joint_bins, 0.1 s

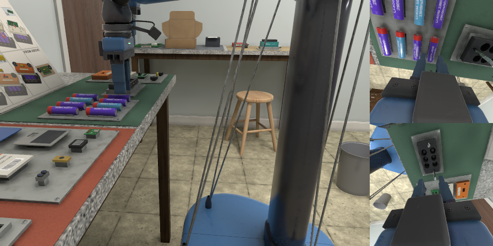R joints -30 5 97 0 -102 -61, 418 -23 945, 0 0 -100, 100 1 0, 36. L joints -14 -6 91 0 -85 15, 379 139 843, -1 0 -100, 2 -100 0, 29. Torso joints 832. Base. Camera 148 810 1001, 10 -93 -35, -99 -11 0

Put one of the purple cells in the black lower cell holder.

128 128 128 128 128 128 98 128 127 127 127 131 127 78 128 128 128 128
